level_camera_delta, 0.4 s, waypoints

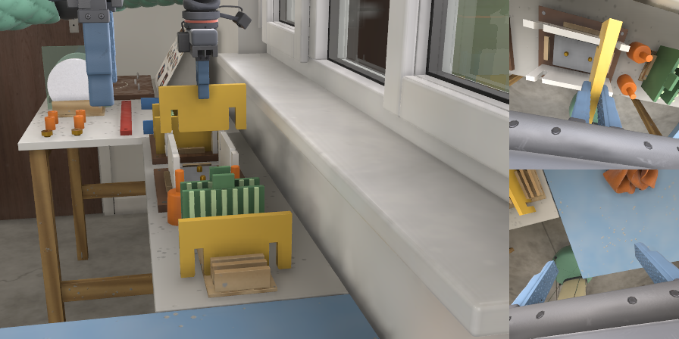R -148 106 615, 0 100 0, 18 0 -98, 110. L -100 229 1202, 0 100 0, 19 0 -98, 11. Base. Camera 445, 0 31 95, 100 0 0

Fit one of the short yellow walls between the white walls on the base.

R500500500500500500500 L475518616500500500489 B500500500
